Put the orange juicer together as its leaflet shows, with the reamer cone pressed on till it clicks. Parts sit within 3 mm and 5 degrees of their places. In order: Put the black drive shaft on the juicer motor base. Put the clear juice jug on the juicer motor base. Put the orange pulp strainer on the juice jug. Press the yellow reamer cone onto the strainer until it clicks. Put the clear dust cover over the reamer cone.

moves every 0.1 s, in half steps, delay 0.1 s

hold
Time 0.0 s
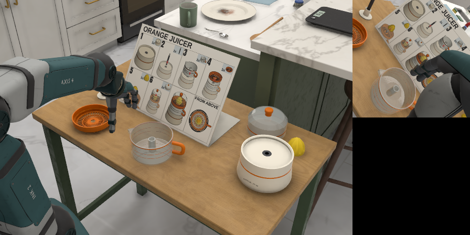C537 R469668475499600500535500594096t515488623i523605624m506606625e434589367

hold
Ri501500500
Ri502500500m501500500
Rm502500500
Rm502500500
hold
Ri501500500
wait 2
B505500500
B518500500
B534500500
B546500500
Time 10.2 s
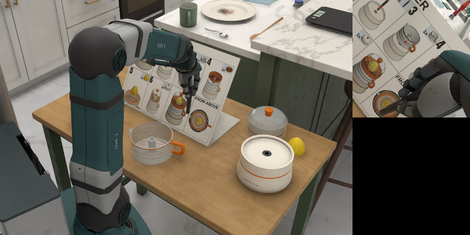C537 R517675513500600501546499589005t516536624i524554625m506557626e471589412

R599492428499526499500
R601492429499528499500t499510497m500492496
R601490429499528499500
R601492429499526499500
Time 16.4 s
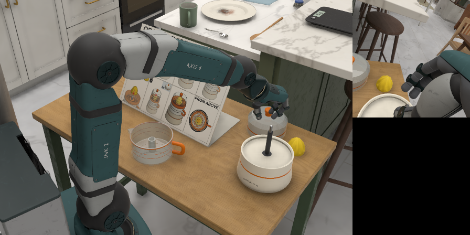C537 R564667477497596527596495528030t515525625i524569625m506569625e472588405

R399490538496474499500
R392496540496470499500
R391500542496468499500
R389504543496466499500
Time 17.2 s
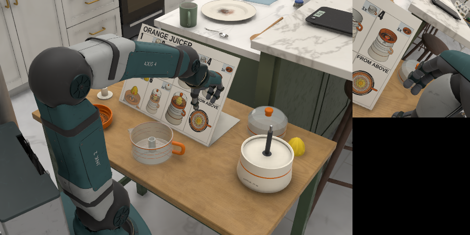C537 R522667491492598517574495567040t515519624i524574625m506574625e460588393

R410532532491462495500
R418538529490462494500
R425542524491464492500
R426548523491464492500
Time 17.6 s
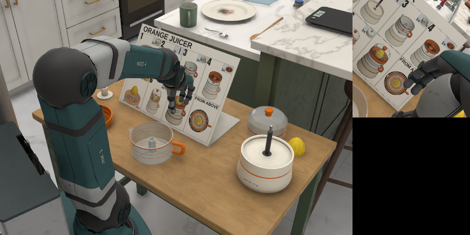C537 R507673496494599508555496583040t515519624i524574625m506574625e461588392

R421554523491462492500
R422564524493466493500
R429576523497472495500
R446578516500480497500
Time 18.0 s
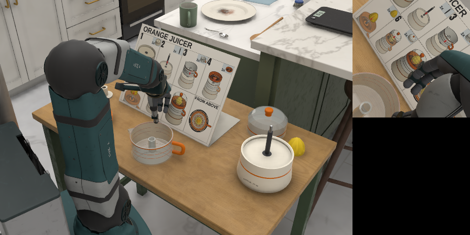C537 R491686501499600501529500596040t515519624i524574625m506574625e465588398

R468568509500490500500
R486546504
R493522502
hold
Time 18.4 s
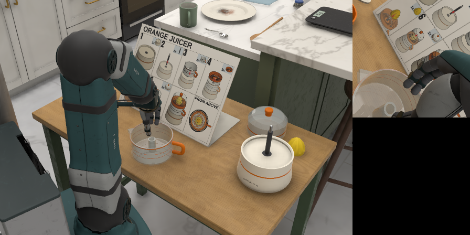C537 R486698502500600500523500597040t515519624i524574625m506574625e467588408

hold
hold
R501522499
R501542496
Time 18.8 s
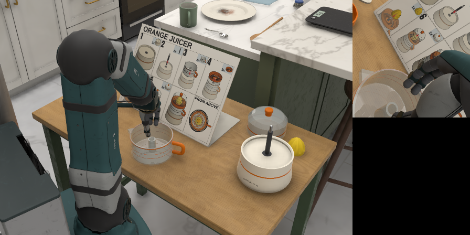C537 R485698502500600500523500597040t515519624i524574625m506574625e468588408

R500550497499498499500
R500544500
R500536500500500500500
R500526500
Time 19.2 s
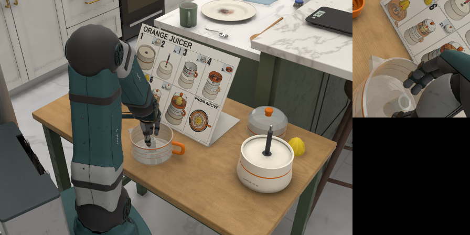C537 R485709502500600500522500598040t515519624i524574625m506574625e469589416

R501514499
hold
R500502500
Rt500506500i500495500m500495500
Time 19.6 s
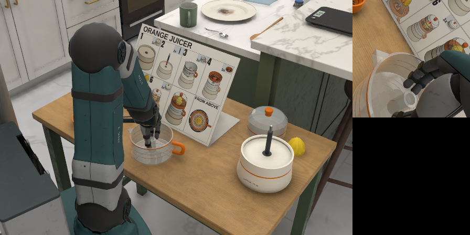C537 R485711502500600500523500597040t515519624i524574625m506574625e470590419

R500500500
Ri500495500m500495500
Rt500504500i500495500m500495500
Rt500504500i500495500m500495500
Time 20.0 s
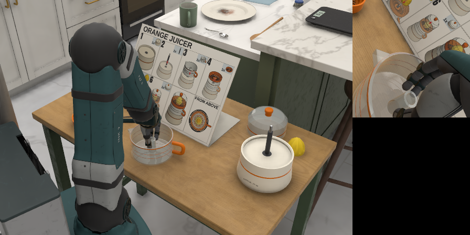C537 R485711502500600500523500597029t515525624i524569625m506569625e470590419

Rt500504500i500495500m500495500
Rt500504500i500495500m500495500
Rt500502500i500495500m500495500
Rt500499500i500497500m501500500
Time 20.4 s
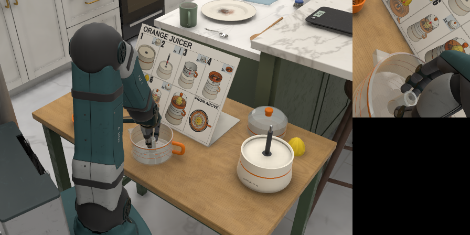C537 R485711502500600500523500597020t516528625i524563625m506564626e470590419

Rt500508498i499497499m500497498
Rt501516495i499495498m500494497
Rt502521493i498492497m499491496
hold
Ri498490497m500490496
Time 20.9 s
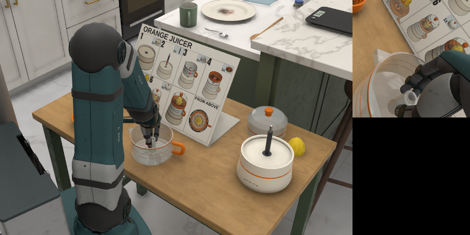C537 R485712502500600500523500597017t516531624i524562625m506562625e470590419

hold
hold
R501474499
R504448498500502500500
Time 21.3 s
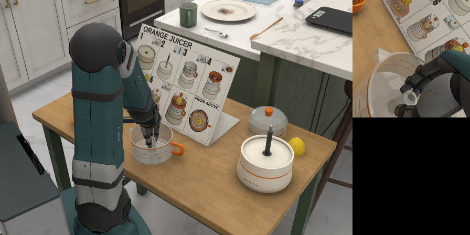C537 R485711502500600500523500597016t516530624i524562625m507562625e470590419

R517422496500504500500
R532410494500508500500
R550408491500514500500
R567412485500520500500
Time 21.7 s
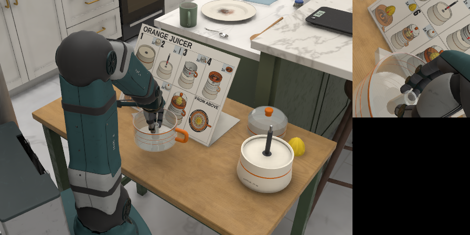C537 R490695501500600500527500596016t516531624i524562625m507562625e467588407

R580420483500522500500
R585426479500522500500
R585428474499522499500
R583426467499522499500
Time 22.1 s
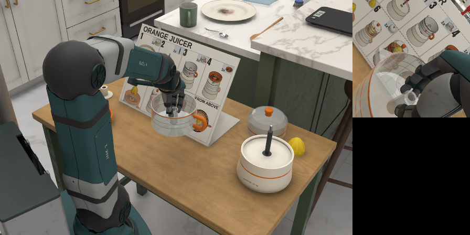C537 R505678497500600500542500591016t516531624i524562625m507562625e464588397

R587434462500524500500
R594444461500526500500
R603458460499528499500
R608466460499528499500
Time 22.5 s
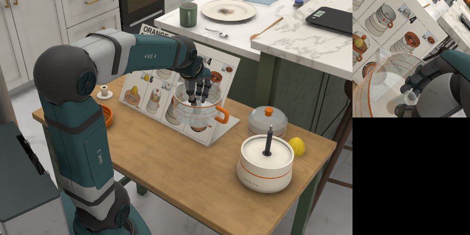C537 R523665490500600500558500582016t516531624i524562625m507562625e461588394

R610476461499526499500
R612480461499526499500
R612486461500526497500
R612490461500524497500
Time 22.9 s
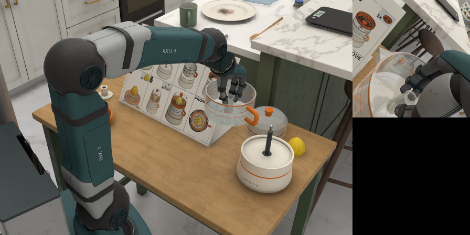C537 R545660483499600500572500569016t516531624i524562625m507562625e464588399

R610496464499522499500
R604502467499520499500
R579512474500514497500
R551518481500508497500
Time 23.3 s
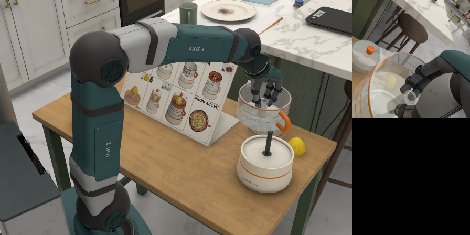C537 R566659477499600500582501558016t516531624i524562625m507562625e473588406

R526514489
R511506494500502500500t500518494
hold
hold
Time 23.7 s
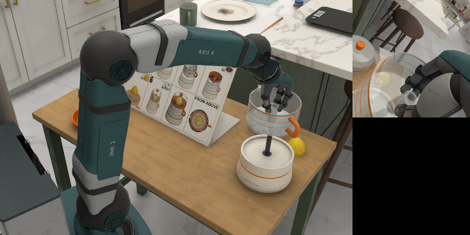C537 R570662475500600500583500555016t516531624i524562625m507562625e477589408

hold
hold
R501498499
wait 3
R499506499500496497500
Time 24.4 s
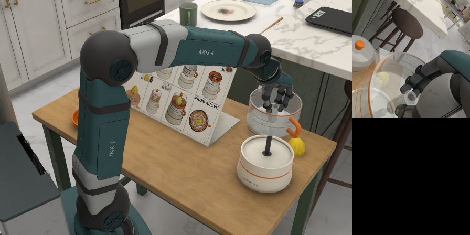C537 R570662475500600500583500555016t515531624i524562625m507562625e477589408

R497514497500494494500
R499534499500496494500
R499552499
R500564500
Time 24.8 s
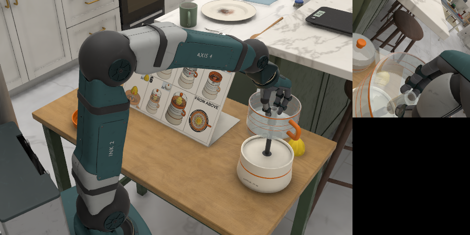C537 R570665475503600500582498557016t515531624i524562625m507562625e477589408

R500564500
R500564500
R500562500
R500552500
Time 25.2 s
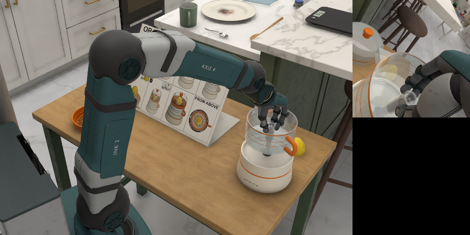C537 R570679475503600500582498558016t515531624i524562625m507562625e481590411

R500540500
R499530499
R499524499
R500514500
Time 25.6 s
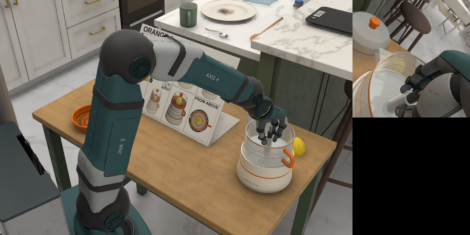C537 R570688475503600500582498558016t515531624i524562625m507562625e484591414

Rt502518494
hold
hold
Rt502513496i499493497m499493497
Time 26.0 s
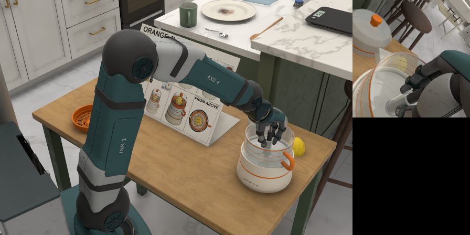C537 R570690475503600500582498558016t515531624i524562625m507562625e485591414

Rt500505499i500497499m500498499
Rt500499500i500501500m500501500
Rt500497500i500503500m501503500
Rt500495500i499505500m500505500
Rt500492500i499509500m500509500
Rt500495500i500507500m500507500
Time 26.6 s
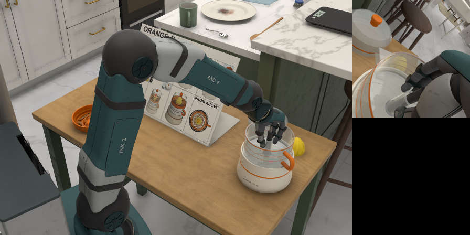C537 R570690475503600500582498558025t515526624i524566625m507567625e485591414

Rm500503500
R500498500i500501500
R500478500
R500454500i500499500
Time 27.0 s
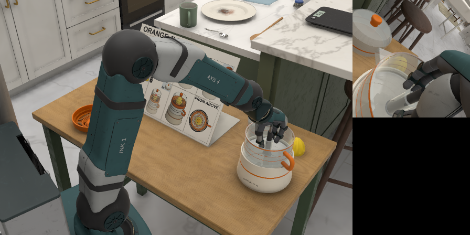C537 R570690475503600500582498558035t515522624i524572625m507572625e485591414

R499434499
R500426497t500504500i500495500m500495500
R501424493500502500500
R501428484500504500500t500504500i500495500m500495500
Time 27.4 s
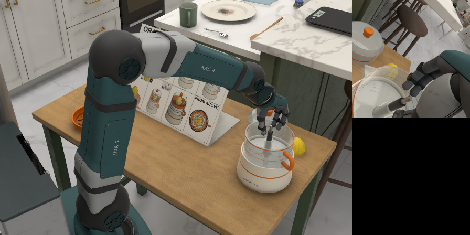C537 R570676475503600500582497557030t515524624i524569625m507569625e480589411

R500446457500510503500t500503500i500495500m500495500
R500468431500516503500t500503500i500495500m500495500
R502502413500520503500t500503500i500495500m500495500
R502536408500522503500t500503500i500495500m500495500
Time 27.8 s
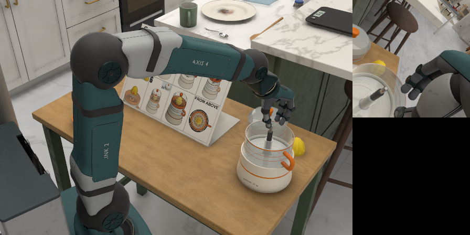C537 R570666464502600500586498550020t515528624i524563625m507563625e473588406

R504566423500518503500t500504500i500495500m500495500
R505580443499514501500i500495500m500495500
R512576468t500498500i500495500m500495500
R523560489499504501500i500494500m500495500
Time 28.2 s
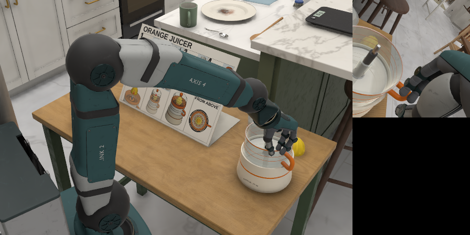C537 R570680451500600500592500539010t515532624i524557626m507556626e472588404

R543534503i500494500m500495500
R559512512500502500500t500506499i499498499m500498499
R555502514t500505500i500498499m500498499
R542500516t500505500m500499500
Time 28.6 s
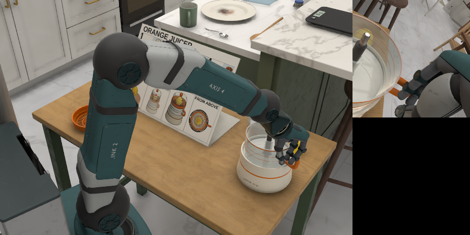C537 R580686452500600500593500538004t515532624i523551625m507551625e482590408

R532500518t500504501
R525500517t500504501
R515500510t500505500
Rt500506500
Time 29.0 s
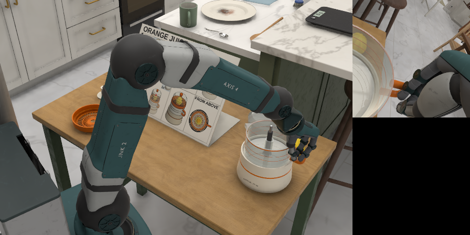C537 R586686455500600500593500538000t515536625i524550625m507550625e489592411

R501500501t500503499m500499500
Rt501509497i499497499m499496498
R500496500t501516493i498493497m499493496
R499476499499498499500t501516494i498493497m499493496
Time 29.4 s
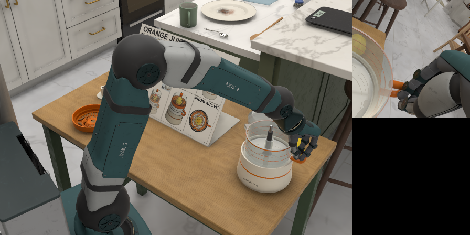C537 R587686456500600500593500538000t516541624i524550625m506549625e490592411

R496452502t501507498i499497499m500498499
R481436512500496500500t500501500i499499500m501500500
R462430525500492500500m501500500
R440442540500486500500t500498500i500502501m500503501
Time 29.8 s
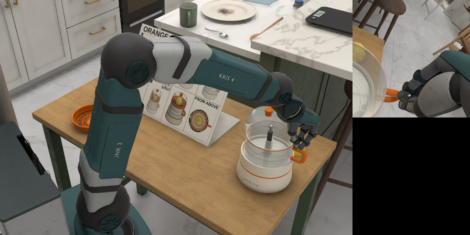C537 R584676457500600500591500540000t515542624i524550625m507549625e485590410

R424460553500482500500t500493500i501509501m499509501
R413478559499478501500t500490500i500509499m500513500
R409488563499478501500i500510500
R406496566501476501500i500507500m500506500
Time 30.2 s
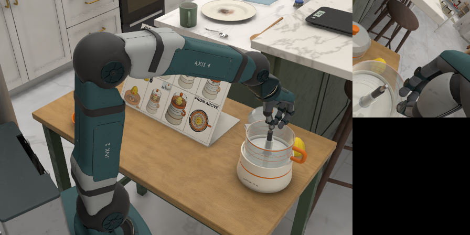C537 R568668467501600499585500553010t515534624i524558625m506560625e474588406

R405502568501476501500
R405508568501474501500
R405512568499472501500
R403516569499472501500
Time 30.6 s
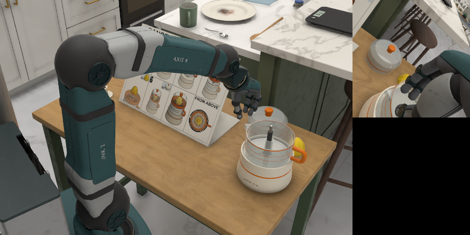C537 R549668480501600500574499567017t516531624i524563626m506563625e468588403

R403516569501472501500
R403520569501472501500
R403522567501472501500
R403524567500472503500
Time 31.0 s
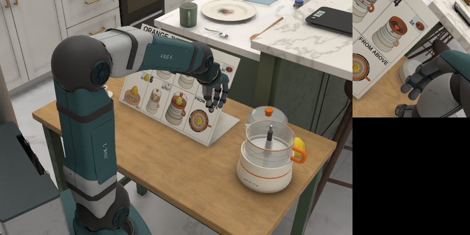C537 R533671492501600500561499580017t516531624i524563626m506563625e466588402

R402524565500472503500
R400524564501472501500
R400526561501474501500
R399526560501474501500
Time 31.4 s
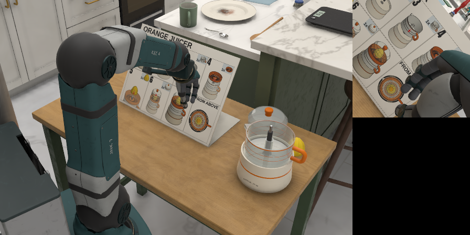C537 R514676505501600500543500590017t516531624i524563626m506563625e468588405

R399528563501474501500
R399528563501474501500
R400528561501474501500
R399528560500476503500
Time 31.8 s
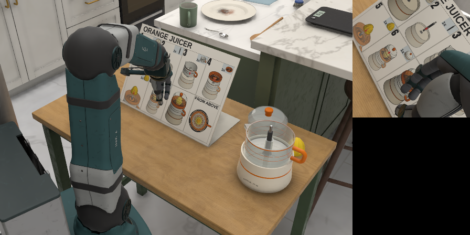C537 R492682518501600500523500597017t516531624i524563626m506563625e469589412

R401528560500478503500
R401530560501478501500
R400530558501478501500
R400530558501478501500
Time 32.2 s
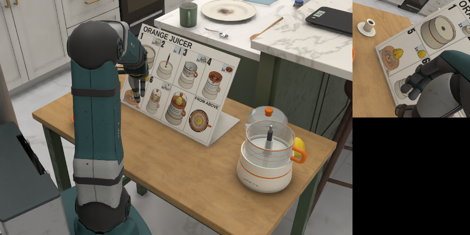C537 R472688530501600500507500600017t516531624i524563626m506563625e468591424

R401530560501480501500
R403532558501482501500
R404532557501482501500
R404532557501484501500
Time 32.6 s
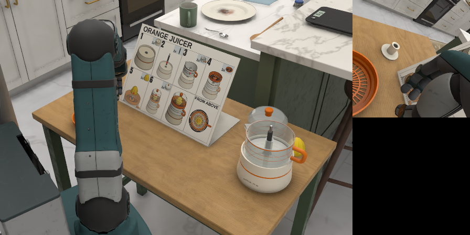C537 R453694543501600500493500600017t516531624i524563626m506563625e464596437

R404534557500484500500
R407534556500486500500
R414534552501488501500
R436536536501490501500
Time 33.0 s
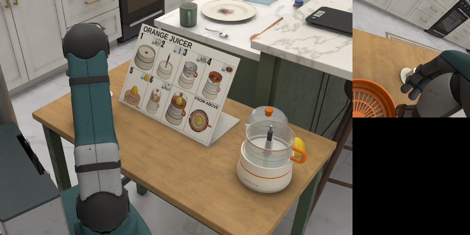C537 R434701555501600499481501598017t516531624i524563626m506563625e458603450

R459532522
R478520510501498501500
R492508503
hold
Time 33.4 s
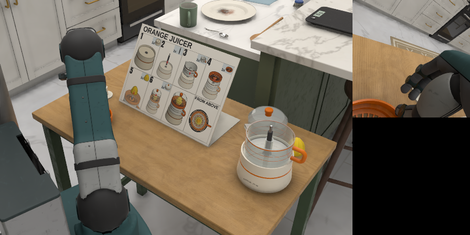C537 R427706559500600499478501598017t516531624i524563626m506563625e454609457

hold
R501518499
R503536500
R503542500
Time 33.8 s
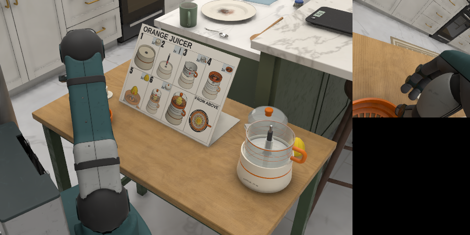C537 R427709559500600500478500598017t516531624i524563626m506563625e453610457

R500536500
R500530500
R500524500
R501514499
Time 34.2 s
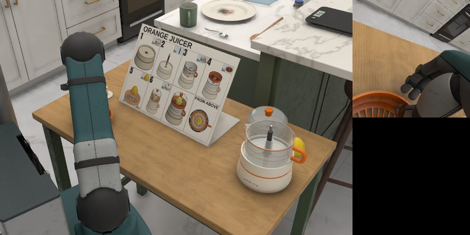C537 R427716559500600500478500598017t516531624i524563626m506563625e453613460

hold
hold
Rt500504500i500494500m500495500
hold
Ri500494500m500495500
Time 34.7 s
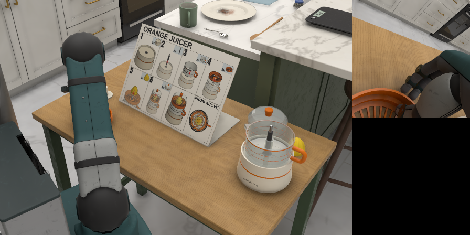C537 R427717559500600500478500598017t516531624i524563626m506563625e453614461

Rt499503501i500494500m500495500
Rt499503501i500494500m500495500
R500500500t500504500i500494500m500495500
Rt500506500m500495500
